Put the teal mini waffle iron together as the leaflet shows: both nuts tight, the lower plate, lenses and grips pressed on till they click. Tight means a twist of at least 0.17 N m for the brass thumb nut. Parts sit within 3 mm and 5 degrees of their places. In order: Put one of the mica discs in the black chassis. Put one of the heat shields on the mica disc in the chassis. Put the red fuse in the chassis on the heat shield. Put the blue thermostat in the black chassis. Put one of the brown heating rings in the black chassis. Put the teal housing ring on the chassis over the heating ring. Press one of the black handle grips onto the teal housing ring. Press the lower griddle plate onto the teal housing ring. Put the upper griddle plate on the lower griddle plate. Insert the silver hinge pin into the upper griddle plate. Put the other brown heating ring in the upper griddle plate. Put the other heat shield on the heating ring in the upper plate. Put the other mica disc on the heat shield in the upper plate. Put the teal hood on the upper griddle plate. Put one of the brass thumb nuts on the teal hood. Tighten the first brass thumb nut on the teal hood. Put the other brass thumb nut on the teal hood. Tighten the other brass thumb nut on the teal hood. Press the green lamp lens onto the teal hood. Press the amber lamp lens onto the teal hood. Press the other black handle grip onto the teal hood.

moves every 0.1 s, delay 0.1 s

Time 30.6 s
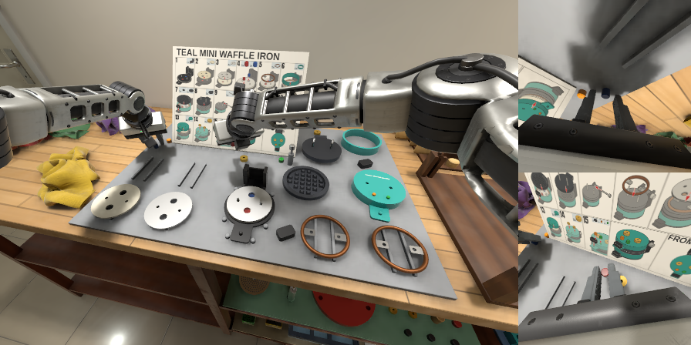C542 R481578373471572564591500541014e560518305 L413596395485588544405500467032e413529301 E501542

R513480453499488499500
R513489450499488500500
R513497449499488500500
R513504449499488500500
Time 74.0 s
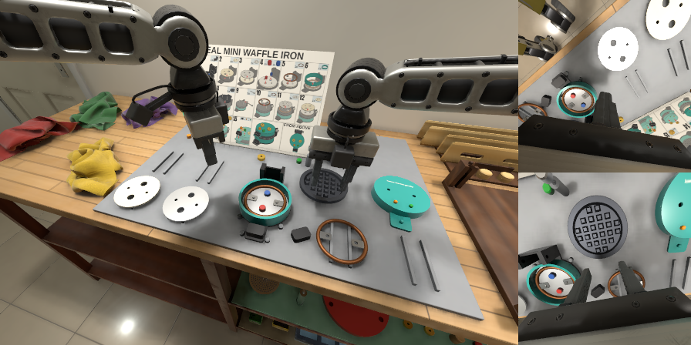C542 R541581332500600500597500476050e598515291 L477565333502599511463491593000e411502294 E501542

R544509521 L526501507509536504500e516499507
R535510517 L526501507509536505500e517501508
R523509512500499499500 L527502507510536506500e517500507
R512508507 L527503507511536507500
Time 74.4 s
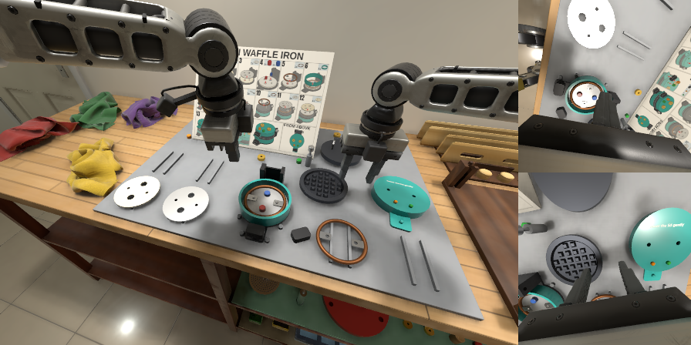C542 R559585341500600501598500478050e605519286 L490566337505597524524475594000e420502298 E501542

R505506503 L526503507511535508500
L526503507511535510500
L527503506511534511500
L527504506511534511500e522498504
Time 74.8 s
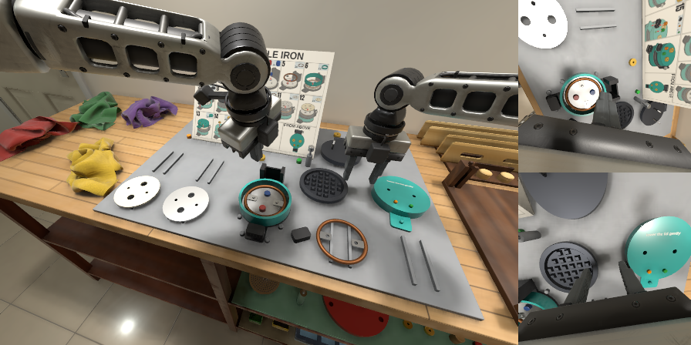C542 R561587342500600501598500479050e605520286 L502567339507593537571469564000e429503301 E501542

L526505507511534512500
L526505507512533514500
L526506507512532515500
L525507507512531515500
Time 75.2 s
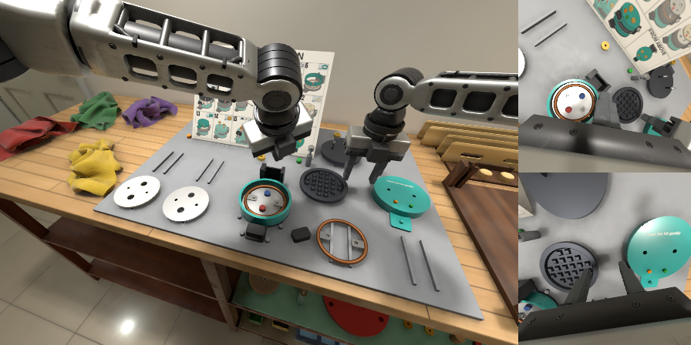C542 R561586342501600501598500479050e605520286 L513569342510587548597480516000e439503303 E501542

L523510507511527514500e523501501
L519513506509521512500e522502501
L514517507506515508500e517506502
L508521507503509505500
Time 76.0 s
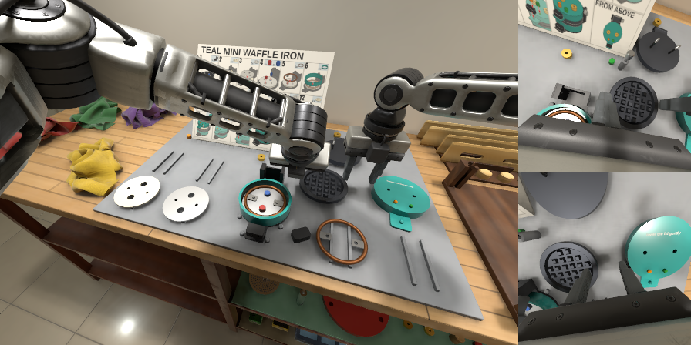C542 R561587342501600501598500479050e605520286 L523583348512582556598500479000e451509305 E501542

L500506502
hold
L500501500
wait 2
R500501500500500500460 L500503501
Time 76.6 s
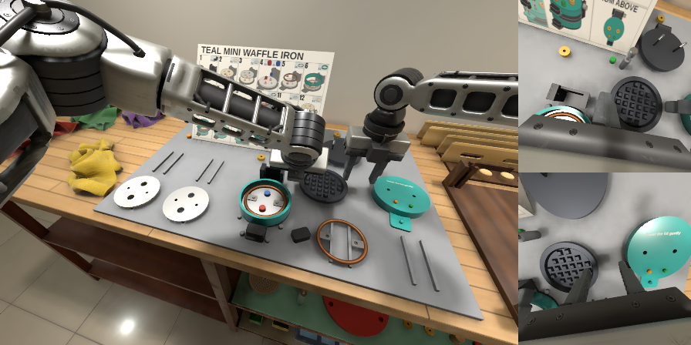C542 R561587342500600501598500479050e605520286 L523586348512582556598500479000e452511305 E501542

R499502500500500500460 L500506502
R499504500500500500467 L501511503
R498506500 L502514504
R499510500499500501500 L501515504
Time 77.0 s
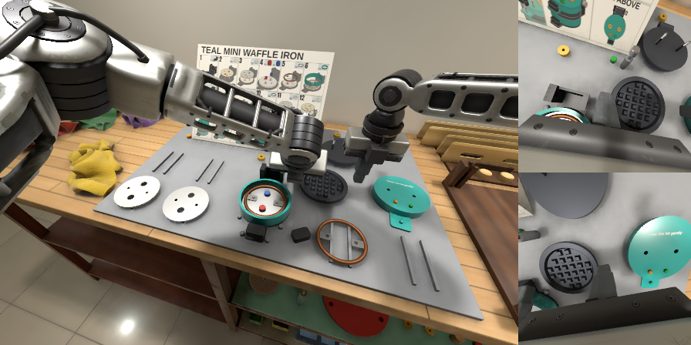C542 R561588342501600501598500479000e605521286 L523589350512582556598500479000e453514306 E501542

R499514500 L501513504
R499515499 L501509503
R500514499 L500505501
R500510500
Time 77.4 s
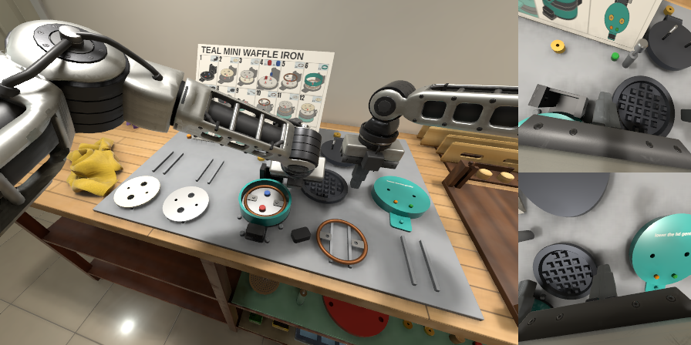C542 R560593342500600500598500479000e605523287 L524594351512582556598500479000e454517306 E501542

R500505501
hold
hold
hold
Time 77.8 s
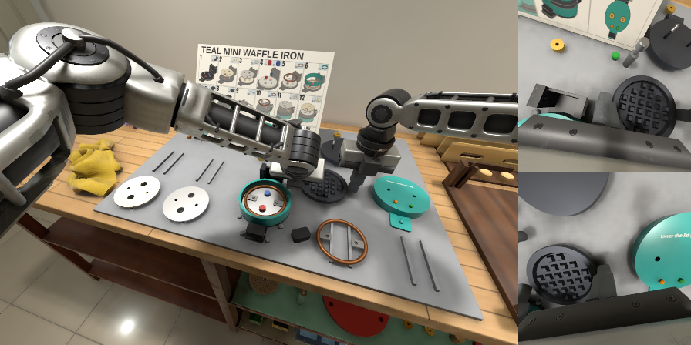C542 R560596342500600500598500479000e605524287 L524594351512582556598500479000e454517306 E501542

R499500500 L502500500
R498500500 L503500500
R496501501 L505500499
R494501501 L507500499
R495500501 L506500499
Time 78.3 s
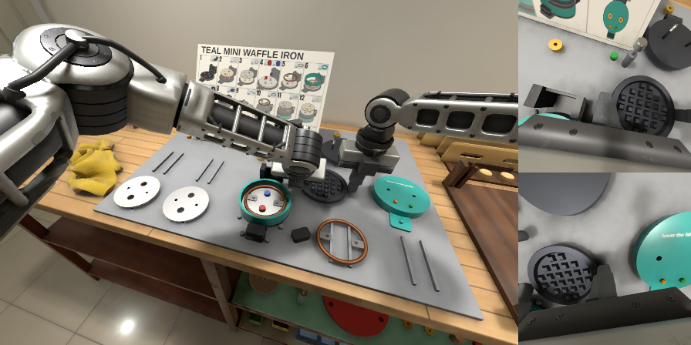C542 R559596342500600500598500478000e604525288 L525594351512582556598500479000e455518306 E501542

R494500501500500500500 L506500498
L506500498
hold
hold
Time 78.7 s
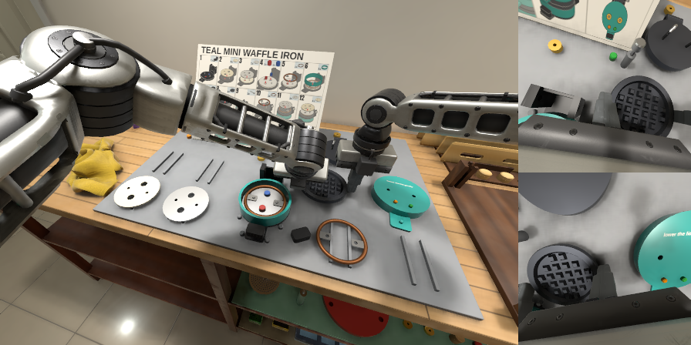C542 R559596342502600500598498478000e603524288 L525594351510582557598502480000e456518306 E501542

hold
R495498502e498496501 L506498497
R494494501 L506494497
R492487500 L504488496
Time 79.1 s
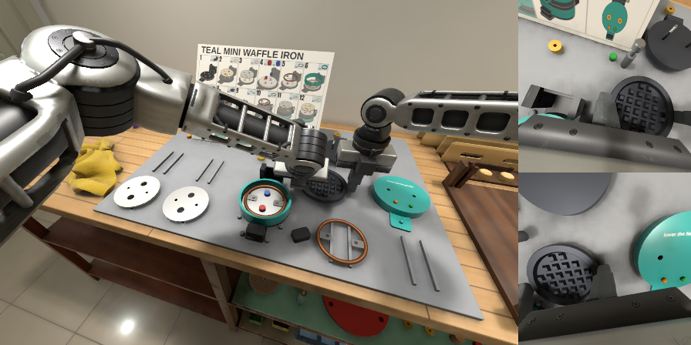C542 R559595342502600499598498478000e603523288 L525593351510582556598502480000e456517306 E501542

R489481499 L501482494
R485475497 L496475492e488480497
R480470495 L491471491
R475468493 L486470489
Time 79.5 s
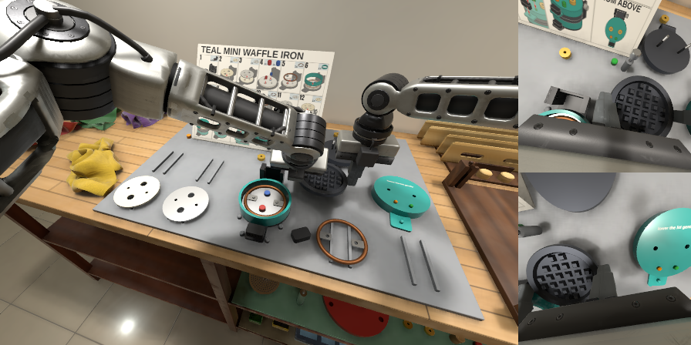C542 R555586340502600499598498478000e602519288 L521584350510582557598502480000e451510305 E501542

R471470492 L482471487
R467475490e488486506 L478476486
R464481488e486486507 L476482485
R461488487501499502500 L473489483
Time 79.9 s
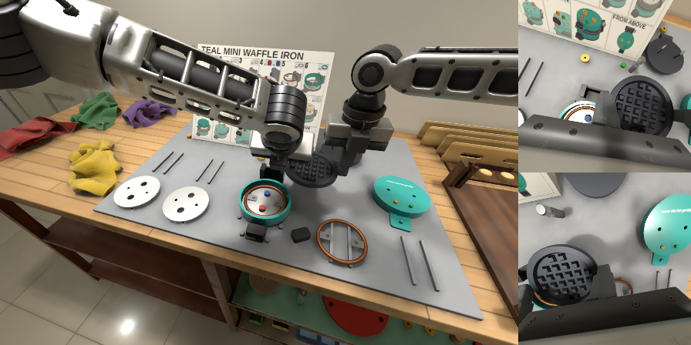C542 R544576336502600499598498478000e598514290 L510574345510582557598502480000e438502302 E501542

R459494487 L471495482499501498500
R458499487 L470500483
R459502487 L471503483
R464505488e480498510 L476506485e475499491
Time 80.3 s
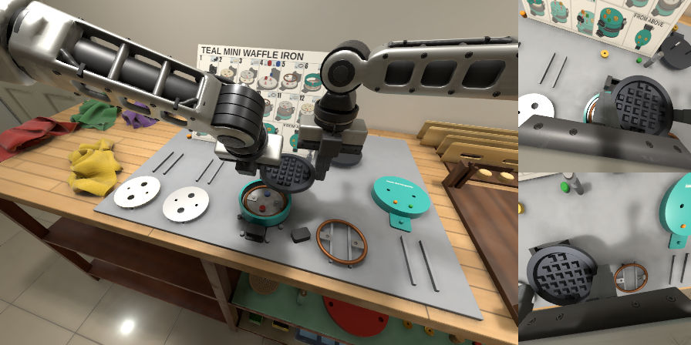C542 R529576330502600500598498479000e590513295 L495574339510582557598502480000e424500299 E501542

R470507490 L482508487
R477510494 L489511490499501498500
R483513496 L495514493
R489513498 L501515495
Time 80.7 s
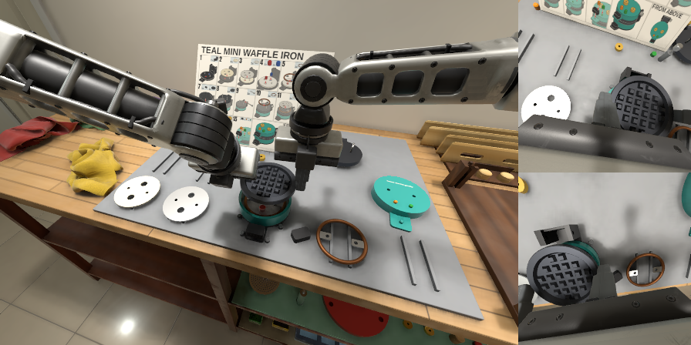C542 R521579327502600500598498479000e585513297 L487577336510582557598501481000e418501297 E501542

R493512500501499502500 L504513496
R494509501 L506509497
R494505501 L506506497
hold
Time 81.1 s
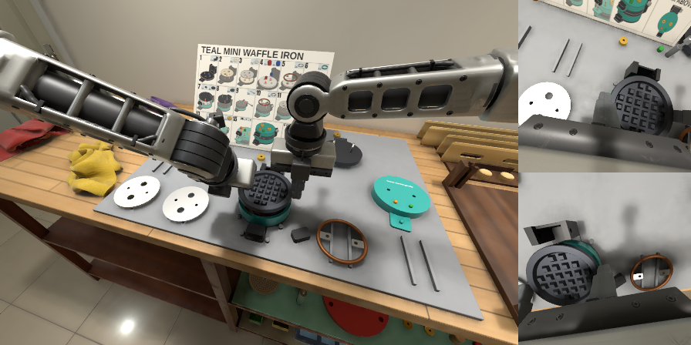C542 R520584326503600499598497479000e584516299 L487583335510582556598501481000e417504298 E501542

hold
hold
R495500501 L507501497
R495501500 L507502497
R495502500 L507503496
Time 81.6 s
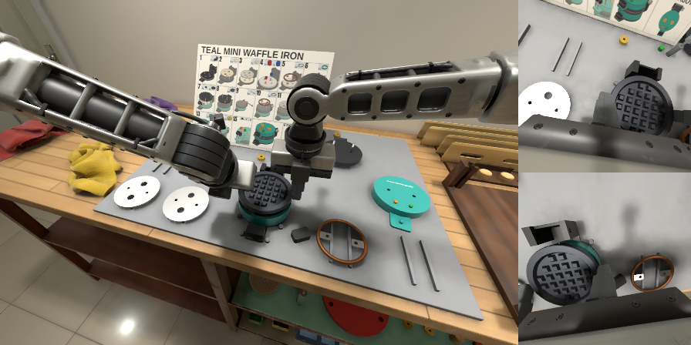C542 R520585326503600499598497479000e584516299 L487584335510582556598502481000e418505298 E501542

R495503500 L506504496
R494505501 L506506497
R494505501 L506506498
R495504501 L507504498
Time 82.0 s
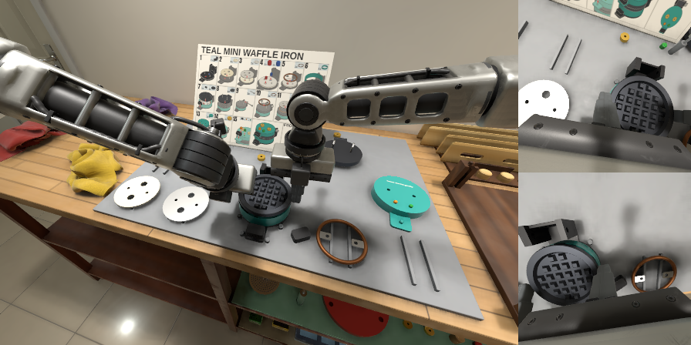C542 R520588326502600499598497479000e584517299 L487586335510582556598502481000e418506299 E501542

R495502501 L507503497
hold
hold
R497500500 L503500498
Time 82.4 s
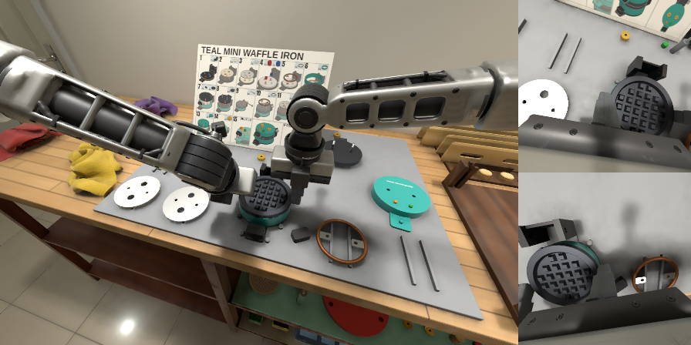C542 R521588326502600500598498479000e584518299 L487587335510582557598502481000e419507299 E501542

R500499500 L500499498
R506494499e509495495 L495494500
R511489498e512493493 L490489501
R511487497500500501500e511492493 L489487502
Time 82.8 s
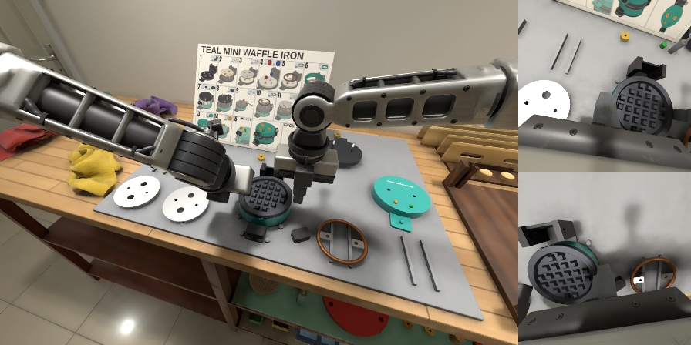C542 R523586326501600500598499480000e587516297 L485584335512582556598500480000e415505297 E501542

R507488498 L492489501500500500500
R504493499 L496493501
hold
hold
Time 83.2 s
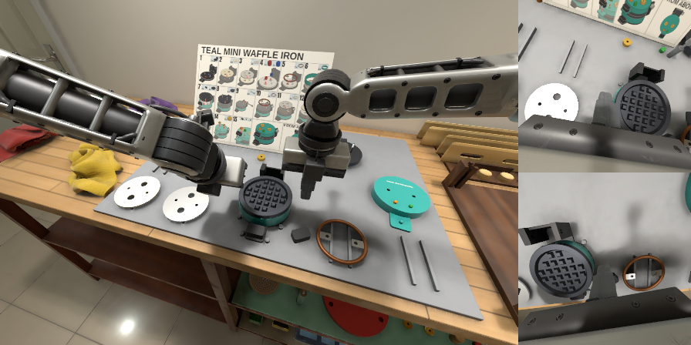C542 R525583325500600500598500480000e590515296 L482581335512582556598500480000e412504295 E501542

hold
R506497500501501499540 L504500499497499500500
R512494502503501499540 L509500498492498501500
R521491509505502499540 L517499496485496501500
R528491519507502498538 L524498495480494501500
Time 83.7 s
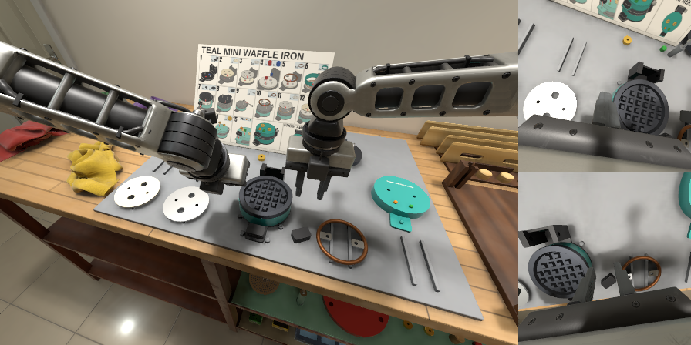C542 R528581326501600503598500479054e593513293 L485581335510586549598499482000e417502297 E501542

R533493533507502498500 L530500493475492502500
R535495545507502498500e508499494 L533502491473492503500
R534497551506502499500 L530504491476493503500
R531498553505501499500 L523506493481494503500
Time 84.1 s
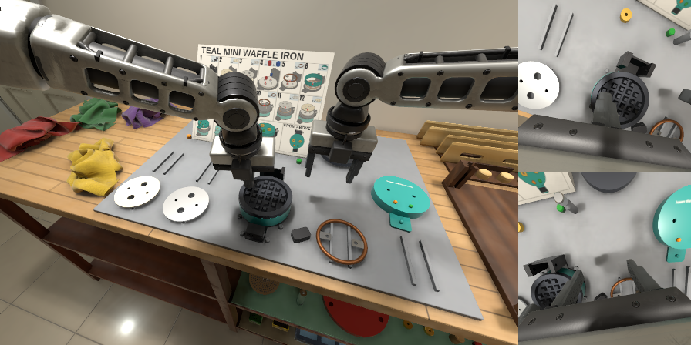C542 R543578341504599513597500475078e597513291 L498581332503599516600498494000e432506303 E501542

R529501552504501499500 L514506495488496502500
R527503551504501499500 L507506498494498501500e511506503
R524504549503501499500 L502506499498499500500e505502501
R523504547503501499500 L500506500e502502501
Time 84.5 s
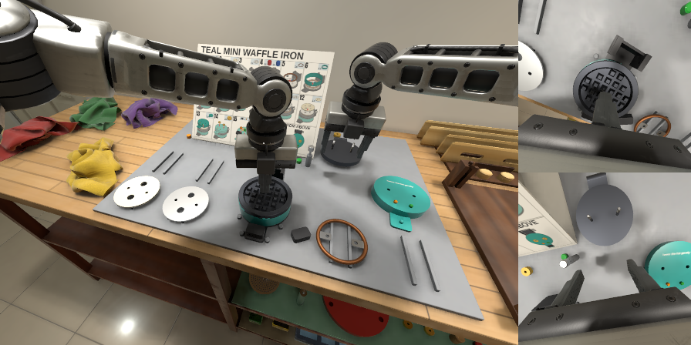C542 R555579363505598518596500474078e592518295 L503584330500600500600500499000e439510305 E501542

R519506539 L499506500e500503501
R514507530503500500500 L500506500e500503501
R508508519 L500508500e501503501
R503507509 L500511500
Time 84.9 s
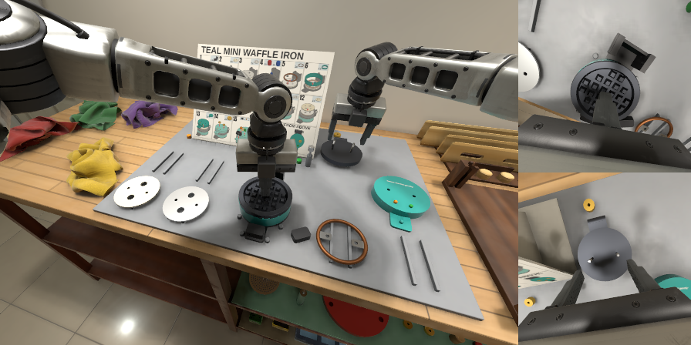C542 R563581378506598521596500473078e585521299 L503586330500600500600500499000e439511305 E501542

R501504504 L500515500
L500519500
L500521500
L500522500
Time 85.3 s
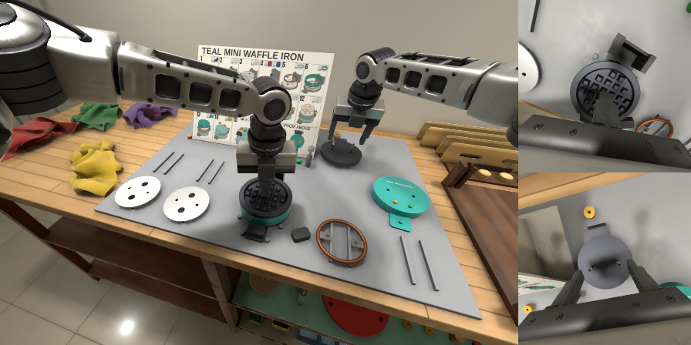C542 R564582380506597522596500473078e584523301 L503587331500600501600500499000e439511306 E501542

L500517500
R500502502 L500513500
L500511500
L500509500
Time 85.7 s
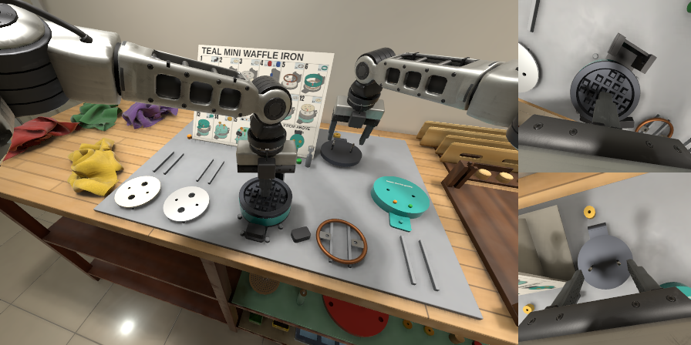C542 R564583380506597522596500473078e584523300 L503586330500600500600500499000e439511306 E501542

L500504500
L500498500
L500494500
L500491500
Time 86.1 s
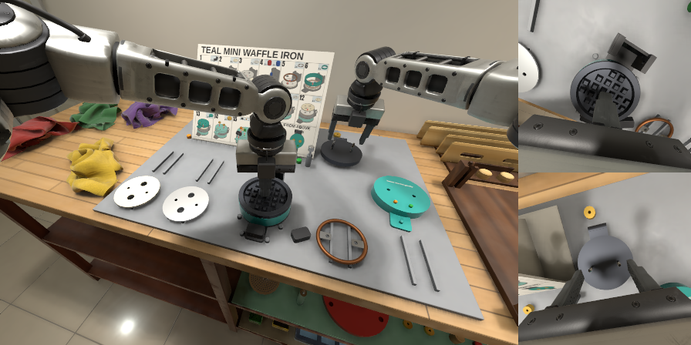C542 R564583380506597522596500473078e584523300 L503586330500600500600500499000e438511305 E501542

L500494499
hold
hold
L500499501
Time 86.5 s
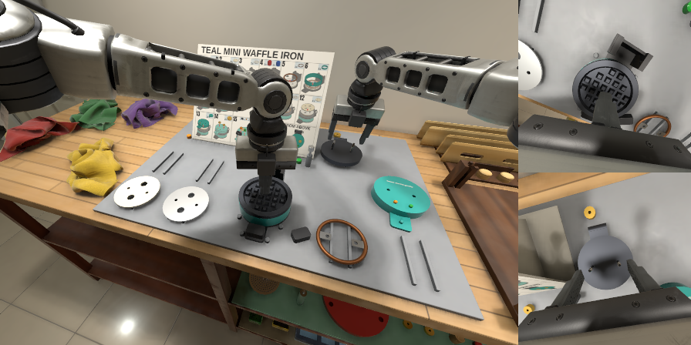C542 R564582380506597522596500473078e584523300 L503584330500600500600500499000e438510305 E501542

R500501500
R500503501
R500507501
R500511501500501500500
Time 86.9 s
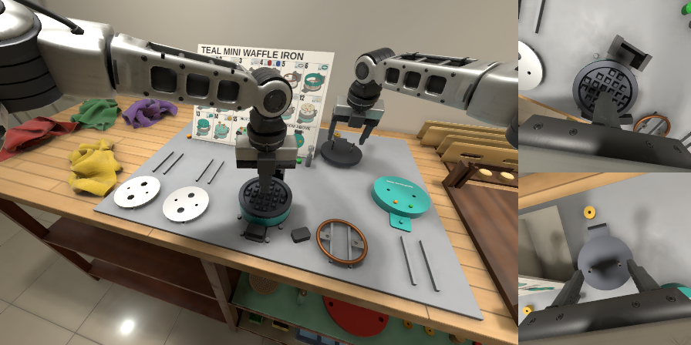C542 R564583380506597522596500473078e583523300 L503584330500600500600500499000e438510305 E501542

R500514502
R501515502
R501514501
R500509501
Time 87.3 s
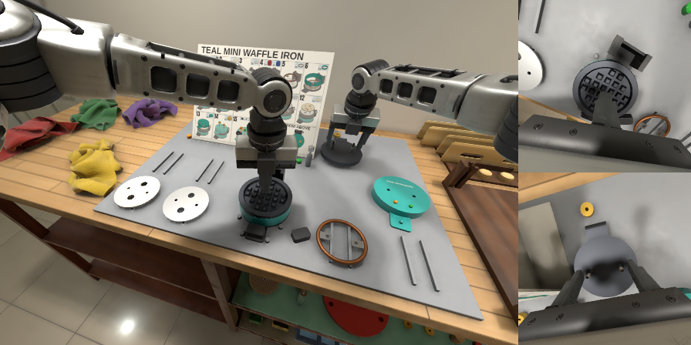C542 R564589381506597522596500472078e582526301 L503584330500600500600500499000e438510305 E501542

R500505501
hold
hold
hold
R499500500500500499474 L500501500500500500540
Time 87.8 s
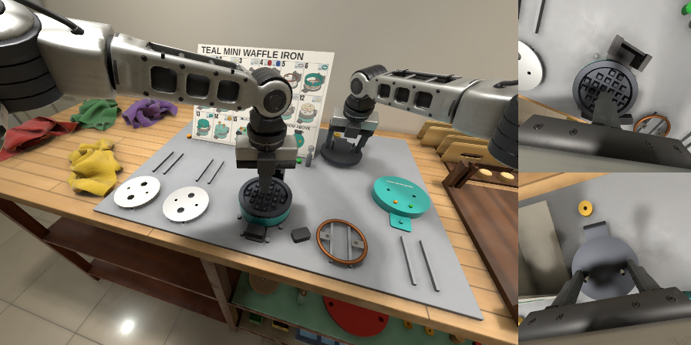C542 R564591381506597522596500472078e582528301 L503584330500600500600500499000e438510305 E501542

L500500500500500500540e502497499
R500500500 L500500500500500500540
L500500500500500500540
L500501500500500500540
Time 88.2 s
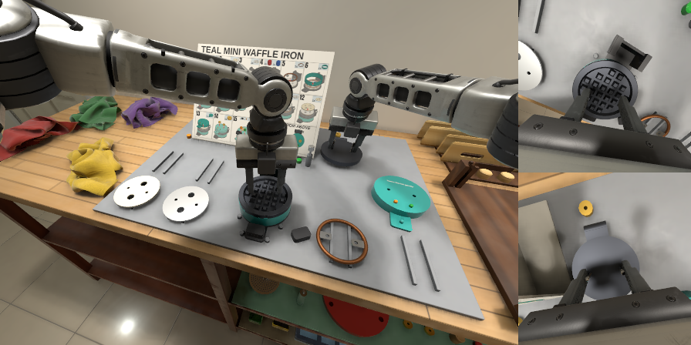C542 R564591381507597522596500472061e582528301 L503583330500600500600500499067e438509305 E501542

L500500500500500500529
hold
hold
R500498500 L496499500500501500500
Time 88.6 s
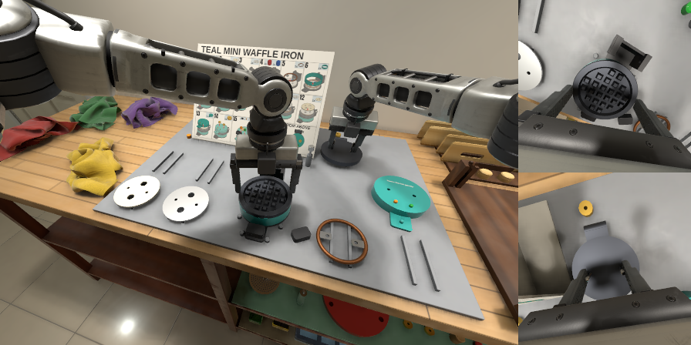C542 R564591381507597522596500472061e582528301 L503583330500600500600500499110e438509305 E501542

R500494500 L489498500500502500500
R500487500 L478495500500503500500
R499480500e500487499 L465493500500505500500
R499474499 L453492501500508500500
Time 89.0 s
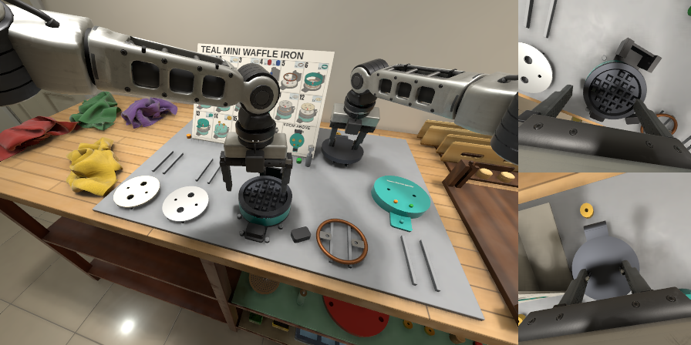C542 R564588381507597522596499472061e582527301 L496582330500600500600500495110e433508304 E501542

R498469498500500500500 L444492501500509500500e452495484
R493468494 L441494501499510500500e451497480
R486468488 L442497501499510500500e454502478
R478470481 L448503500500508501500e461506479
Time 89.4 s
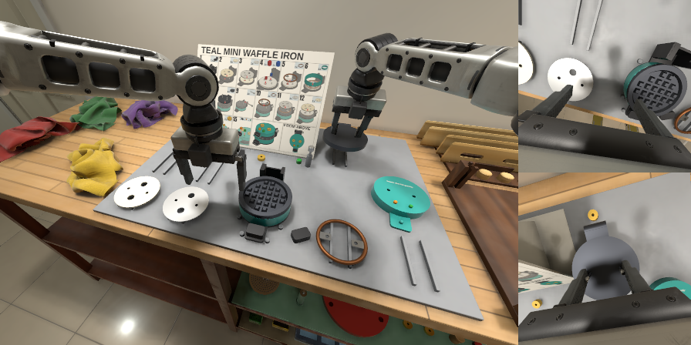C542 R560573378507597522596500472061e583518299 L470579331501600500598499480110e409508295 E501542

R470471475 L458509500500506501500e470508483
R463474470 L471513500500505500500e481508489
R460480467 L483516500500503500500
R458487464 L492514500
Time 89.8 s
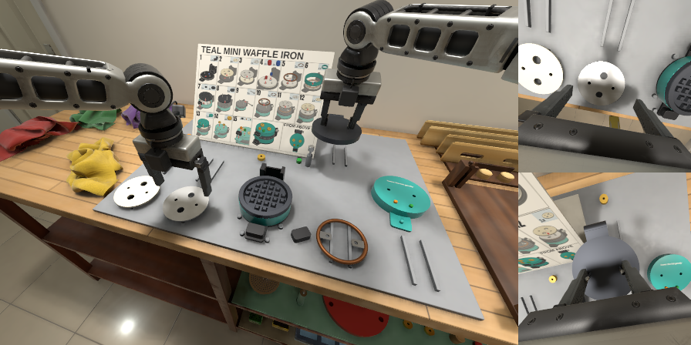C542 R546562366507597522596499472061e585510296 L456584331500600500596500472110e399511290 E501542

R456492463e495487498 L497511500
R456497463500499501500e491488500 L500507500
R456502464e488491502
R458507465e485495504
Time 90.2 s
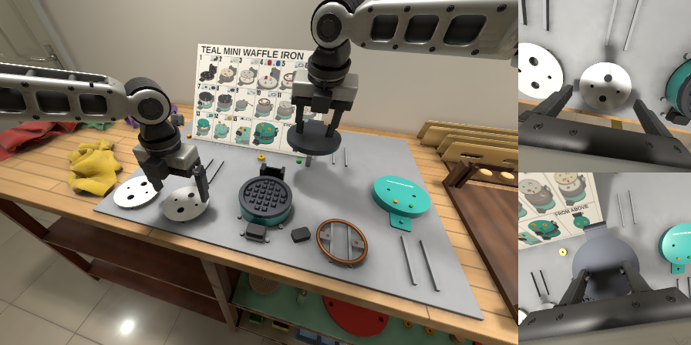C542 R527561350506597522596500473061e582505296 L455587331500600500596500472110e399512290 E501542

R460510467e483497505
R463515469e481499506
R466518472e480501507
R471520476e481504507
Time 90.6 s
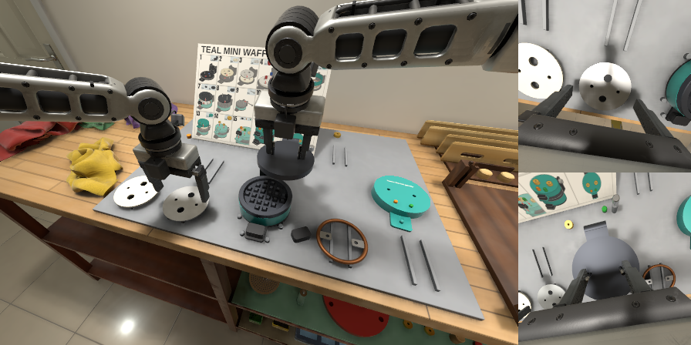C542 R511567337506597522596500473061e574504299 L455587331500600500596500472110e399512290 E501542

R478519481e484505506
R485515487
R492509493 L500500500
R497505497
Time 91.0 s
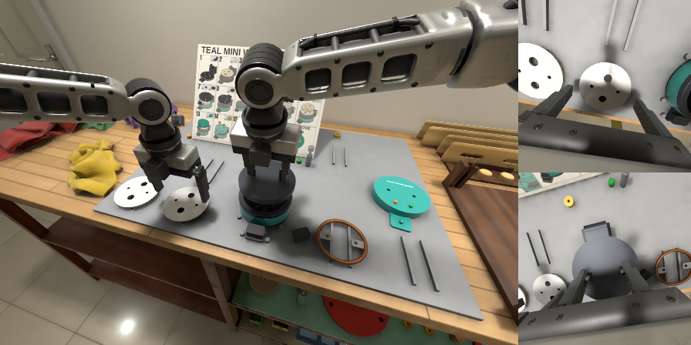C542 R504574331506597522596500473061e569506300 L455588331500600500596500472110e399512290 E501542

hold
R500500500
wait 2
R500500500500500501500
R500500500501500504500
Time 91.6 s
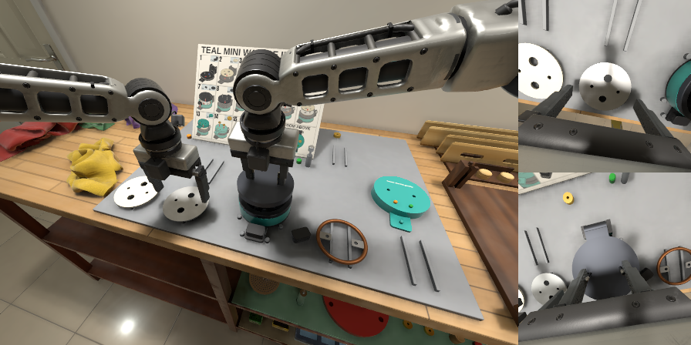C542 R503575331506597522596501473061e569507301 L455588331500600500596500472110e399512290 E501542

R500500500501500506500
R500501500501500507500 L500500500
R500502500501500507500
R500502500501500506500
